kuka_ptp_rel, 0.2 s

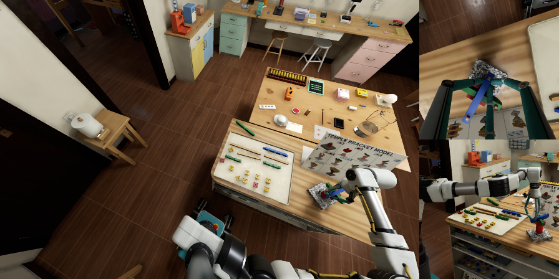R joints 116 66 -110 90 95 -91 -29, 585 -525 128, -6 -7 -100, 62 78 -9, 11, tips 0 -19 200, 9 5 198, -5 5 197. Torso joints 259. Base. Camera 136 24 1005, 41 25 -88, 50 -87 -1

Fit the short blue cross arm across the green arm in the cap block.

PTP_REL {A1 0.08, A2 0.26, A3 0.10, A4 0.45, A5 -0.10, A6 0.08, A7 0.07}
GRIP(10.1)
SET_thumb({thumb_x 0.0, thumb_y -13.1, thumb_z 4.0})
SET_index({index_x 1.6, index_y 7.1, index_z 2.1})
SET_middle({middle_x -0.5, middle_y 6.0, middle_z 0.8})
